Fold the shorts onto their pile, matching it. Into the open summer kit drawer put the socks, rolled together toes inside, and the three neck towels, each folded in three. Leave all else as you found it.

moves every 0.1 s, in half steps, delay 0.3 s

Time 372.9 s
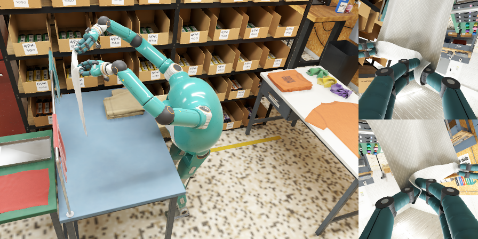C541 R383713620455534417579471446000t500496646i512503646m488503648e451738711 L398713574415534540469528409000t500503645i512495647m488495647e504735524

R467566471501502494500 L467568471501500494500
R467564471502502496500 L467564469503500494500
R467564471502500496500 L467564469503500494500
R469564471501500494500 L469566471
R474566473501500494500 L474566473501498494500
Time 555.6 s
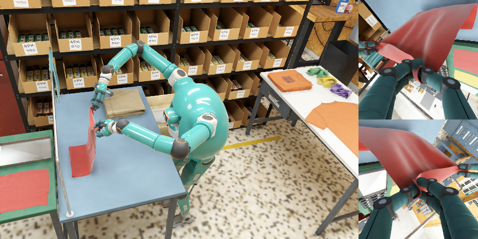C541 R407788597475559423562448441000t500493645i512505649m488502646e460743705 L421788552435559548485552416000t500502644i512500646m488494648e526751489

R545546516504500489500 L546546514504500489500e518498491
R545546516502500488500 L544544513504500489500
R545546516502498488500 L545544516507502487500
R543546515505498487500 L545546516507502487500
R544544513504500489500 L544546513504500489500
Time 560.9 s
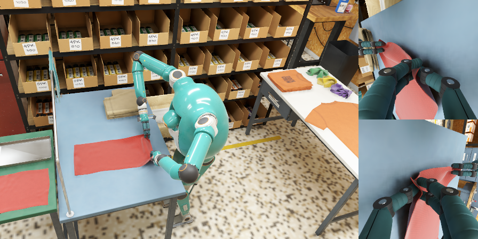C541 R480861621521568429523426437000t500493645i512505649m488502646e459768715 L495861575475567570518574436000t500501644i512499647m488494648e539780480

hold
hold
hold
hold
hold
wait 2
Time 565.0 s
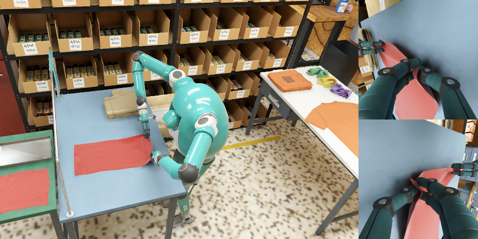C541 R480861622521567429523426436000t500493645i512506648m488503645e459768715 L495861575475567570518574435000t500501643i512497646m488494647e539780480

Rt500492501i500508500m500508501 L503498499498500499500t500511501i500489501m500492500
Rt500498500i500502500m500502500 Lt500502500i500497500m500498500
R502500501 Lt500498500
R502500501501500503500 Li500502500
Rt500501500
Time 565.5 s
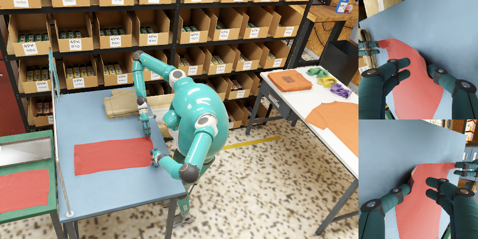C541 R480861622521567429523426436027t500477645i512521646m488521647e459767715 L496861575476568569519573434028t500524645i512478646m488479646e540780479

R498500499500500500500
hold
R499500502
hold
R499500502 L501500496
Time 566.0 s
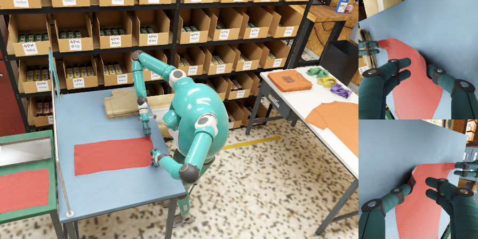C541 R481861622520568429523427436025t500479645i512520646m488520646e459766714 L496861575476568569519573434025t500522645i512480646m488480646e540780479

R496498518503500499500 L509500480498500499500
R489496537504500501500 L514498465496498499500
R484492539502498505500 L513492462494498498500
R479490531497498509500 L509490467493500495500
R469486517488498517500 L502486475489500494500
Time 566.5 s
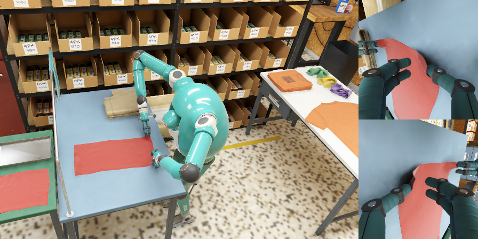C541 R479860626520569430523428435024t500479645i512520646m488520646e463767720 L497860571476569568520572433025t500522645i512480646m488480646e542776479

R461480508481498525500 L497484484487500493500
R459478503477498528500 L494482487487500493500
R459478503477496528500 L494480487487500495500
R457478502477496530500 L494480487487500495500
R460478501479498529500 L493482489487500493500
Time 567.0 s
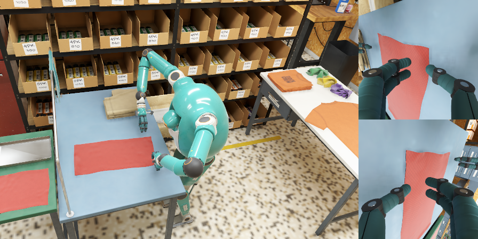C541 R471856631510563423537426444024t500479645i512520646m488520646e476772733 L498857564479577561523564427025t500522645i512480646m488480646e543767479

R469482498490506518500 L488486492487494493500
R480486495502512505500 L487488493489490494500
R491492495509512499500 L489492496493490495500
R497498497508510496500 L492496497495492496500
R499498497508510494500 L494498500497492497500
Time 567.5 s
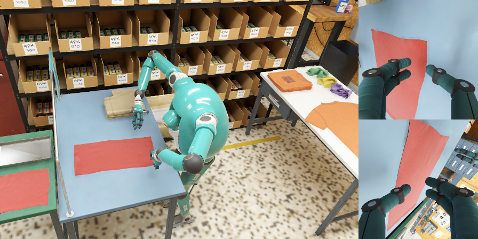C541 R462850631498555417549428451024t500479645i512520646m488520646e482775738 L496853562481584551529554421025t500522645i512480646m488480646e542762480

R499498496506508494500 L494498500497492497500
R499496496506508496500 L494498500497494497500
R501498498508510494500 L494498500497494497500
R499496497511512493500 L492498499495490496500
R498498499513512492500 L492496499495488496500
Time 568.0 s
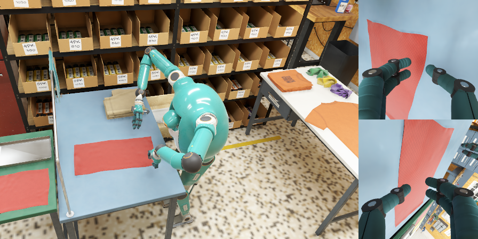C541 R461850630493561421542430442024t500479645i512520646m488520646e476767732 L494852561481586546537550422025t500522645i512480646m488480646e540762480

R496498499513512492500 L492496499495490496500
R497498497516516491500 L490496499493488495500
R495496496519520490500e467448442 L486496497492484493500
R493496495522522486500e474452448 L484494498490482492500
R498496495524524485500e477464450 L482492498490480492500
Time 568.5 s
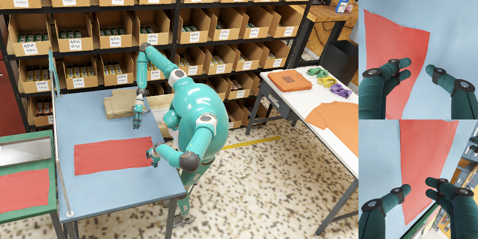C541 R460849629489570429529434431024t500479645i512520646m488520646e468753721 L492851561480589540546545423025t500522645i512480646m488480646e537762481

R498496493524524485500e477462445 L482492498490480492500
R498496493524524485500 L482494498490480492500
R496496492524524485500e480454429 L482492498490480492500
R496496494524526485500 L482494498488480492500
R496494494522526485500e491456423 L482494498488480492500
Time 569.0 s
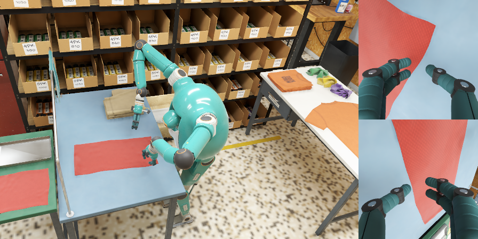C541 R459848628485584448504448415024t500479645i512520646m488520646e461741706 L487849560480594528563534430024t500522645i512480646m488480646e530760485

R496496494522524485500e495458424 L482494498490480492500
R494496492524524485500e498460421 L482494498490480492500
R494494492524524487500e503462420 L482492498490480492500e471484524
R494498494522526486500e506468424 L484496498490480492500
R493496491520526486500e507472437 L481492500489478494500
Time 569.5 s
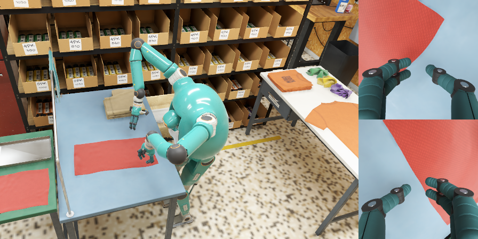C541 R458847627488594468480466408024t500479645i512520646m488520646e459732690 L483848559483597517576523439024t500522645i512480646m488480646e523759488

R493498489517528489500e500492458 L482496502494476494500
R493496485508532494500e494508487 L480496503497470497500
R493500485503536497500e487518508 L480498508499466497500
R489498483501538498500e486524510 L480496510498464499500
R490500481501536498500e485526507 L480500508500464500500
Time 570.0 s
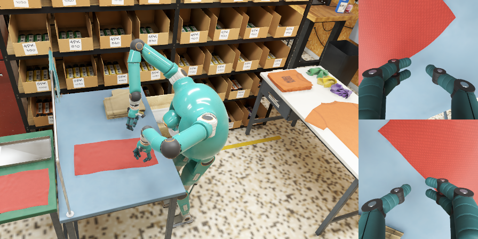C541 R456846624493599488452486413024t500479645i512520646m488520646e459726672 L477847559488599506590514458024t500522645i512480646m488480646e514756495

R488496479502536501500e485524505 L480498508500464500500
R490496481502536501500e487520506 L480498508501464498500
R489500483501536498500e486526504 L482500509501464498500
R488496481500536500500e489522502 L478496507498464499500
R490500481501536498500e488524492 L480500508499464497500
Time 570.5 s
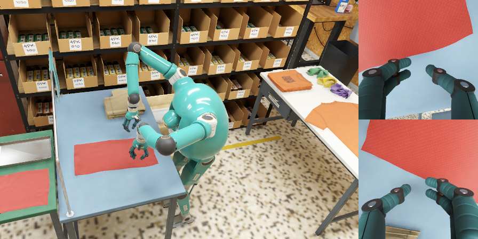C541 R454846619491599492425488434024t500479645i512520646m488520646e455732674 L472846561488599501599512491024t500522645i512480646m488480646e509757500

R490500481501536498500 L480498508500464500500
R488500481500536500500 L480498508500464500500
R491498484502528501500 L483496507500472500500
R496498492500514500500 L492498504500486500500
R500500500500504500500
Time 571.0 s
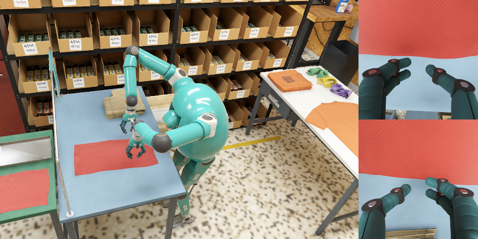C541 R450845614490599496408489463024t500479645i512520646m488520646e453736672 L467845563490599497596511524024t500522645i512480646m488480646e504757504

L500500500500500500500
R500500500
R498506499t500492500i500508500m500508500 L499508502t500508500i500492500m500492500
R498518499501500496500 L496518505501500498500
R498528499 L494528506501502496500
